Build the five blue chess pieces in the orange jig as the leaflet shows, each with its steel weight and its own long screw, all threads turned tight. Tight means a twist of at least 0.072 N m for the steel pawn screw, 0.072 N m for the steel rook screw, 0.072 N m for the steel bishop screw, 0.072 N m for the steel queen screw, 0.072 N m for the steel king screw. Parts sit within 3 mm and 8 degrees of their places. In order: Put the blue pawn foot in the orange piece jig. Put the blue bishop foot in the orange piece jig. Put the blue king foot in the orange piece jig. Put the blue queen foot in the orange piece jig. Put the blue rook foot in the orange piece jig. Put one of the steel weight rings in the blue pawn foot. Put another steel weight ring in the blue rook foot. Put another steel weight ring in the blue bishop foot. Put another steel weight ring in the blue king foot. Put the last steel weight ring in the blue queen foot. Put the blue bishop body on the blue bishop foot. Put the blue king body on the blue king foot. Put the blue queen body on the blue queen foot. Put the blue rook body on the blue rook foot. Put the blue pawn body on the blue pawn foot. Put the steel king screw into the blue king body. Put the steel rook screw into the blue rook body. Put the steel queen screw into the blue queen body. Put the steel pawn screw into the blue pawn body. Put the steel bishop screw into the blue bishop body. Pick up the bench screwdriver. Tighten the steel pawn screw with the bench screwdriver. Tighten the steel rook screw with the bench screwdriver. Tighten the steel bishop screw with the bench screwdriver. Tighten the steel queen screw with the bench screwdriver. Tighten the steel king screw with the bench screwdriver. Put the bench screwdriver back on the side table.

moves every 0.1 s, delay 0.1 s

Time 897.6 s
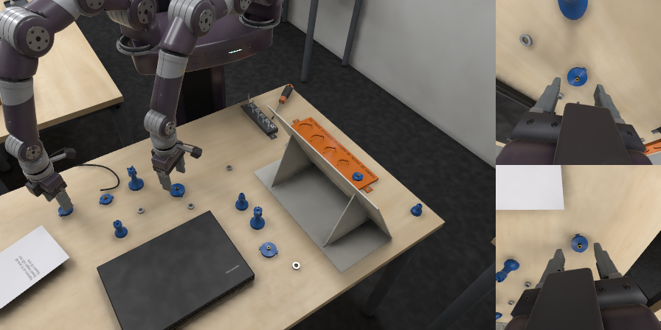C548 R362722415500600500416500554058e381602440 L444723434501600501541499591066e466609469

hold
hold
hold
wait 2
R501506503 L501506501
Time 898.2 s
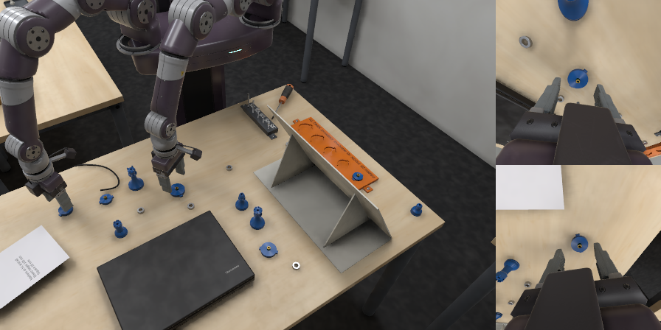C548 R362722415500600500416500554058e381602440 L444723433500600500541500591066e466609469

R501513504 L502513500
R500517504500499500500 L503518500
R499516502 L502517500
R500515502 L501515501
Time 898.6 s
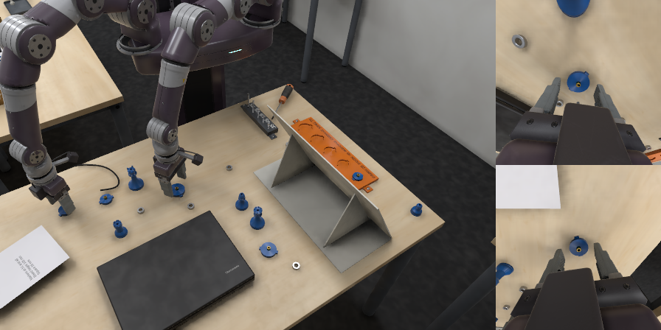C548 R362729416501600501415500553058e380608440 L445729433500600501541499591066e466615468

R501511501 L501511501
R501506501 L501506501
hold
hold
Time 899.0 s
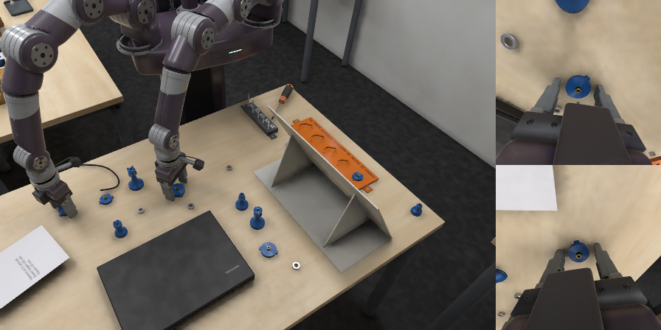C548 R362733416500600500415500553058e380611440 L445733433500600500541500591066e466619468

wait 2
R501499502500500500460 L500499501500500500460
R501499502500500501460 L500499501500500500460
R500498501500500501460 L500499501500500500460
R500498500500500500490 L501499501499500500490
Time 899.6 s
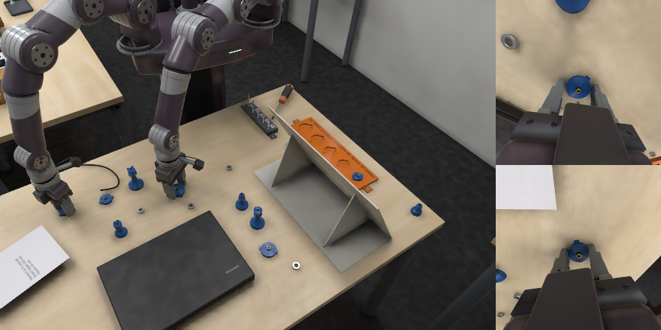C548 R363733416500600500415500553038e380611440 L445733433500600501541499591047e466619469

R500499500500500500490 L501499501499500500490
R501499501500500500490 L501499502500500500490
hold
L500499501
